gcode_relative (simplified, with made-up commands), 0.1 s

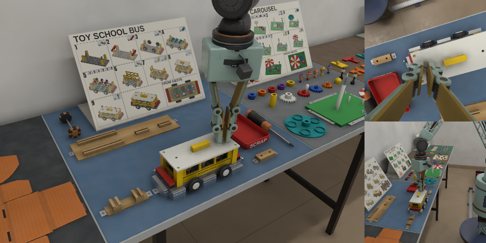R 413 -554 107, 0 0 -100, 92 -39 0, 7. Base. Camera 860 -19 579, -44 -72 -54, -86 51 2

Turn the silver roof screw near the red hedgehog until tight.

G91 G1 X0.4 Y0.0 Z0.0 A0.0 B0.0 C-9.0 S0.0
